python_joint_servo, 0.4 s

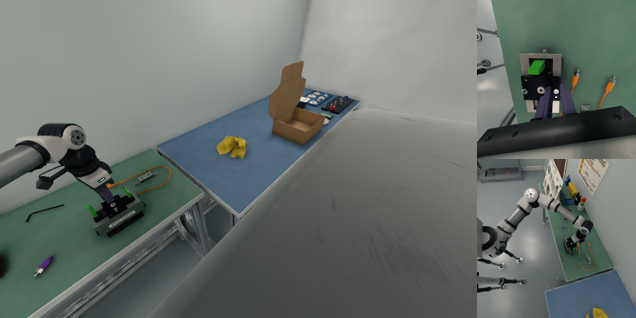R joints -40 110 96 93 70 84 -153, 774 -67 86, 0 0 -100, 98 20 0, 16. Torso joints 587. Base. Camera 225 -65 539, 50 -59 -64, -76 -65 0
arm.servo_j([-0.695, 1.921, 1.669, 1.622, 1.222, 1.466, -2.667])
arm.gripper.move(0.016)
torso.move(0.587)
base.move(0.000, 0.000, 0.000)

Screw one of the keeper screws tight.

arm.servo_j([-0.696, 1.912, 1.660, 1.624, 1.231, 1.471, -2.570])
arm.gripper.move(0.000)
